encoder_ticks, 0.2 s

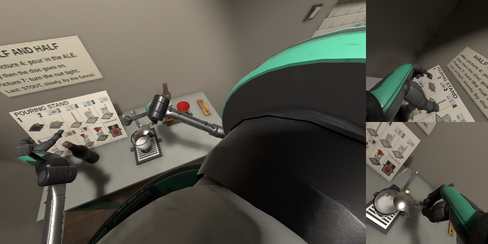R joints 0 27 -26 129 -4 -91 48, 390 -164 235, 0 -1 -100, 97 -25 0, 0, tips 15 40 124, 24 52 126, 6 52 125, -10 43 56, -22 42 51. L joints 0 18 -20 106 133 46 -35, 561 207 293, 90 -33 -26, -35 -94 -1, 88, tips 15 5 124, 21 -98 126, 4 -98 125, -13 -98 121, -28 -97 106. Torso joints 412. Base. Head -41 56. Camera 58 -47 709, 42 -37 -83, -66 -75 1
2053,2351,1751,3515,2007,1018,2590,0,15,40,124,24,52,126,6,52,125,-10,43,56,-22,42,51,2053,2249,1820,3250,3562,2572,1652,88,15,5,124,21,-98,126,4,-98,125,-13,-98,121,-28,-97,106,412,0,0,2048,1581,2680

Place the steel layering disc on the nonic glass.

2072,2311,1704,3485,1964,1016,2610,0,17,56,118,22,44,122,5,44,121,-11,43,56,-22,42,51,2053,2249,1819,3251,3561,2572,1652,88,15,4,124,21,-97,125,4,-99,125,-13,-98,121,-28,-98,106,412,0,0,2048,1582,2680
